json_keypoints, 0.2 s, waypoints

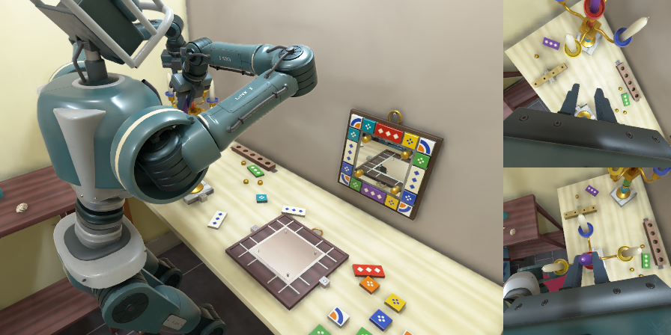R 303 140 338, -1 53 -85, 100 1 0, 19. L 422 343 333, 18 19 -97, 72 -70 0, 30. Base. Camera -180 -712 707, 57 63 -53, 75 -66 1
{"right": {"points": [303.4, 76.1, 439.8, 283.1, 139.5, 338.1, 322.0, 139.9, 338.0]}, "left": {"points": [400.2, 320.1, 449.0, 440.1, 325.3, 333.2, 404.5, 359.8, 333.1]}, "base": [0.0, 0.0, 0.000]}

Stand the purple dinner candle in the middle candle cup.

{"right": {"points": [303.2, 76.0, 423.6, 285.9, 139.5, 321.9, 318.8, 139.8, 321.8]}, "left": {"points": [400.0, 320.1, 448.8, 439.9, 325.2, 333.0, 404.3, 359.7, 332.9]}}
